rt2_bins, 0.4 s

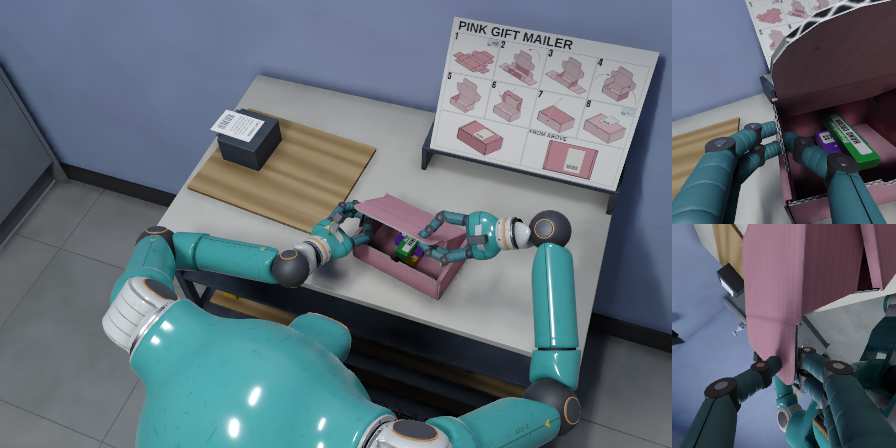R 455 -48 1048, -24 88 -41, -54 -47 -69, 0, tips 0 -10 145, 12 6 147, -12 5 146. L 499 120 968, 95 -14 -29, -21 -95 -23, 0, tips 0 6 145, 12 -13 147, -12 -8 145. Base. Camera -239 -370 2129, 47 37 -80, 52 -85 -8

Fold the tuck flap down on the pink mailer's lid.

0 128 128 128 128 128 128 255 128 128 128 128 127 127 128 128 128 128 128 128 128 128 128 206 128 142 128 128 118 128 128 116 129 128 128 128
